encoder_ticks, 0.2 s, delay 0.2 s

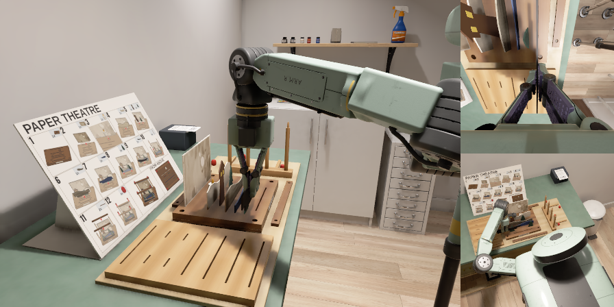R joints -82 108 73 116 66 97 52, 608 140 938, 0 1 -100, -100 0 0, 2. Torso joints 590. Base. Camera 466 799 1229, 26 -92 -31, -96 -27 0
1114,3280,2882,3365,2805,3146,2644,2,590,0,0,2048

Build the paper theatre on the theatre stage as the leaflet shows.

1214,3305,2895,3420,2782,3098,2498,0,590,0,0,2048
